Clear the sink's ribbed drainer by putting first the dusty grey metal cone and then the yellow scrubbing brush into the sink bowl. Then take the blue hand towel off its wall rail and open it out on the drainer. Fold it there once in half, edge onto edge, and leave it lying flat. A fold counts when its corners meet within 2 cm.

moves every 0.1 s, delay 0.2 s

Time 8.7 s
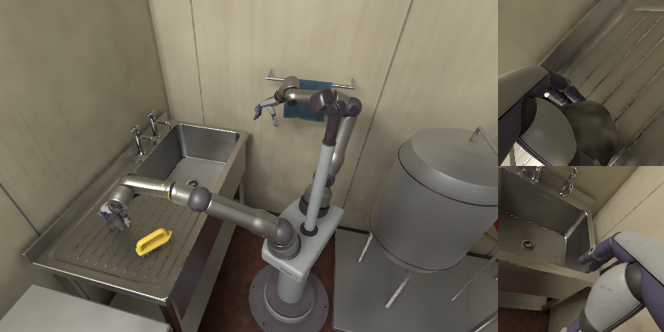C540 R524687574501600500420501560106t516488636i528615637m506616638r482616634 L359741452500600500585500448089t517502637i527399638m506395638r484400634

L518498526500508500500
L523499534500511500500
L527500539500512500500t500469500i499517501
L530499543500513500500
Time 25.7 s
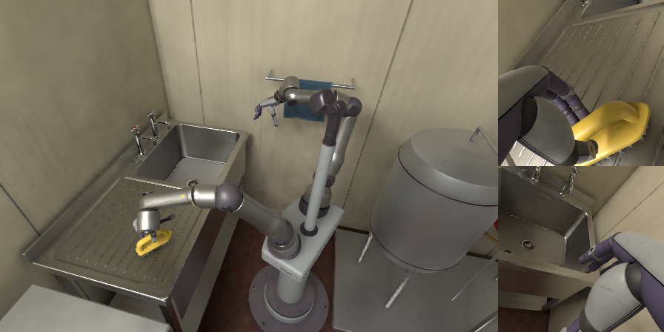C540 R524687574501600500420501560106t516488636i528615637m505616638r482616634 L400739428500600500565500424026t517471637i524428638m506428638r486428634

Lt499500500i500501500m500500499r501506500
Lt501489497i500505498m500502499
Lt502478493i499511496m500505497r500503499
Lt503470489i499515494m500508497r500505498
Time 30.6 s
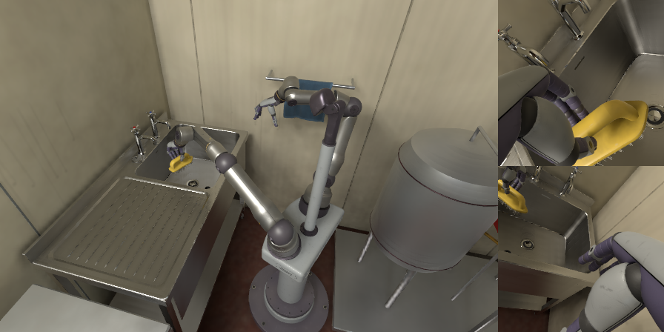C540 R524687574501600500420501560106t516488636i528615637m505616638r482616634 L402745563500600499573499432020t517468636i524431638m506432637r487433634

L493552510
L494553507
L495553504
L496551504
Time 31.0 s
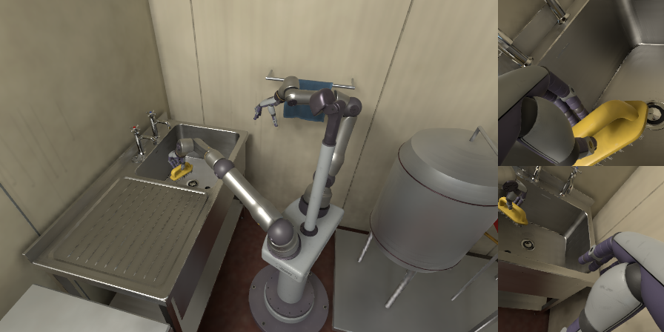C540 R524687574501600500420501560106t516488636i528615637m505616638r482616634 L399768568500600499573499432020t517468636i524431638m505432637r487433634

L497549503
L498547501
L499541501501500500500
L500537500
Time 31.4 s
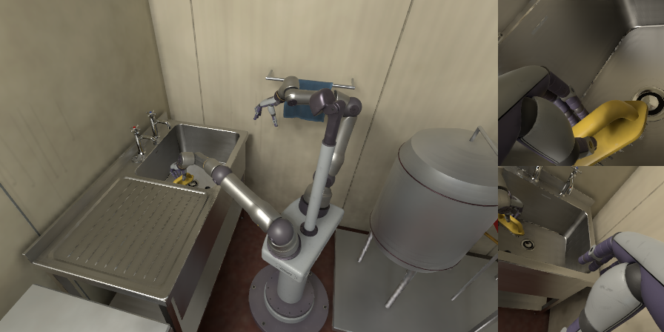C540 R524687574501600500420501560106t516488636i528615637m505616638r482616634 L398792569500600500574500432020t517468636i524431638m505432637r487433634

L500531501
L500525500
L499518500
L500513500
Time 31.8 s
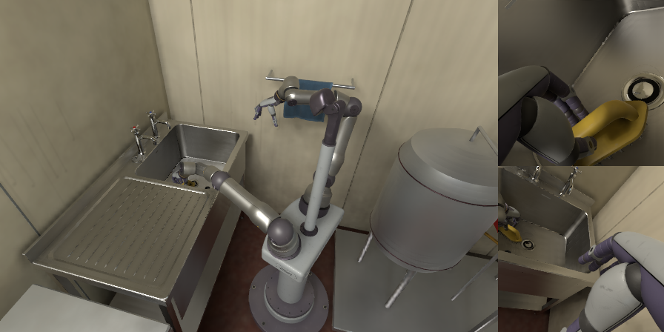C540 R524687574501600500420501560106t516488636i528615637m505616638r482616634 L398805569500600500574500432020t517468636i524431638m505432637r487433634

L500509501
L500507500
L500504500
hold
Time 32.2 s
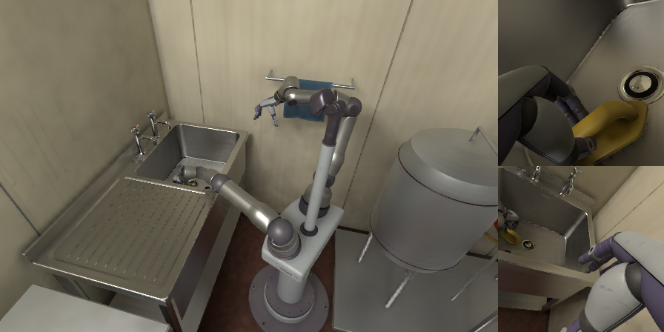C540 R524687574501600500420501560106t516488636i528615637m505616638r482616634 L398809569500600500574500432020t517468636i524431638m505432637r487433634

hold
L500500500t499486497i499508498m500504499r500503499
Lt501500500i500499500m500501500r500501500
Lt500501500m500499500r500499500
Lt500501500i500498500m500498500r500498500
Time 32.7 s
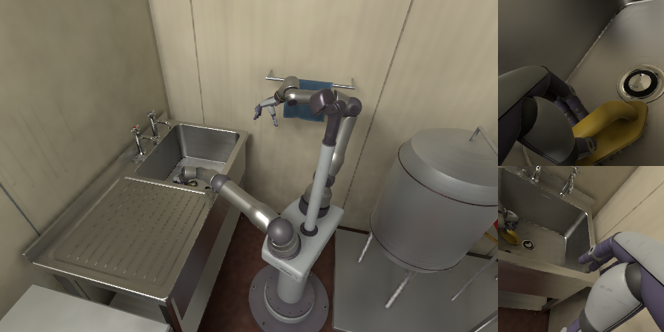C540 R524687574501600500420501560106t516488636i528615637m506616638r482616634 L398809569500600500574500432022t517469637i524431638m506432637r487433634

Lt499501500i500498500m500497500r500497500
Lt499502500i500498500m500497500r500497500
Lt499508500i501492500m500491500r499488500
Lt500511500i501488500m500487500r499488500
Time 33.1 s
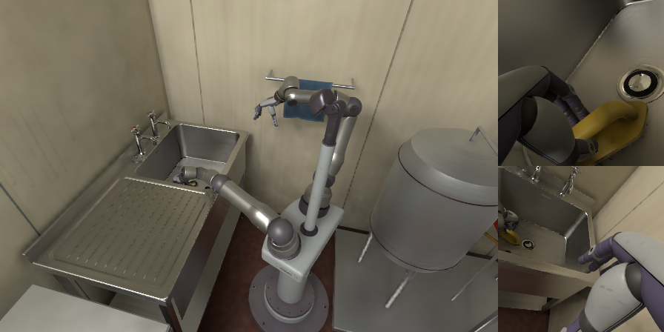C540 R524687574501600500420501560106t516488636i528615637m506616638r482616634 L398809569500600500574500432026t517471637i524428638m506429637r487430634

Lt500509500r499490500
Lr499493500
hold
hold
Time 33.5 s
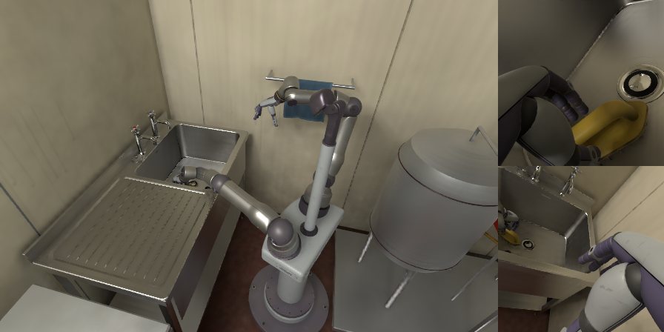C540 R524687574501600500420501560106t516488636i528615637m506616638r482616634 L398809569500600500574500432049t517481637i525416638m505416638r485417634

hold
hold
R509502504499501501500t500502501i500497501m500497500r500497500 L500494500
R519505509497502502500t500508501i499492501m500492500r501492500 L500488500
R529508513495504504500t500511501i499489501m500488500r501488500 L500481500
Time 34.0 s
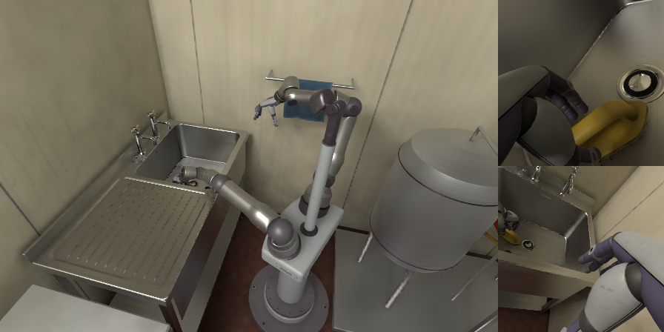C540 R525687575500600499420501560106t516488636i528614637m506615638r482615634 L397808569500600500574500432050t517482637i525416638m506416638r485415634

R537511515494505505500t500513500i499489500m500488500r501488500 L500476500
R546513516493506505500t500511500i499491499m500488500r501488500 L500466500
R550516515493508505500t500511500i499491500m500488500r501488500 L501461499
R551518511493509506500t500513500i499490500m500488500r501489500 L501456498
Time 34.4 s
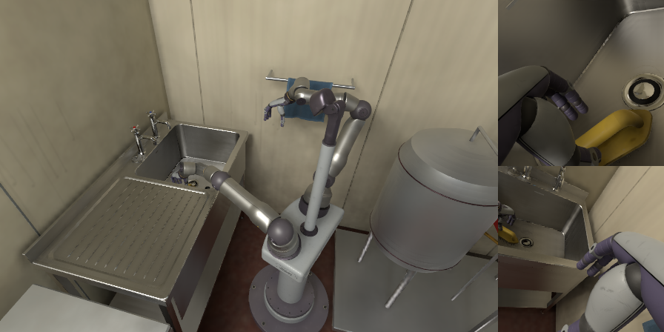C540 R541692581493599490425501566082t517503637i527601638m506601638r484601634 L397797569500600500574500432050t517482637i525416638m506416638r485415634

R552519507493510506500t500513500i499488500m500488500r501488500 L503452498
R550520502492512506500t500511500i499490500m500488500r501488500 L504449497
R548520498492513505500t500508500i499489500m500495500r500495500 L505448495
R545520495492514505500t500502500i500495500m500495500r500495500 L508449493
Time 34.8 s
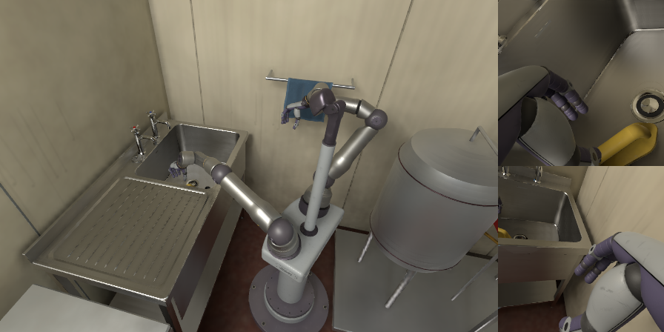C540 R562700584481596481436502576053t517517637i526588638m505586638r485586634 L399777568500600500574500432050t517482637i525416638m505416638r485415634

R541520491492515505500t500502500i500495500 L511451491500500499500t500502500i500497500m500497500r500497500
R537519489492515505500m500498500 L513451488501500497500t500505500i501495500m500495500r500495500
R531517489491515505500t500506499i500495499m500498499 L513455483501500496500
R524515489491515505500t500501500i500499500m500499500 L512459477502499495500
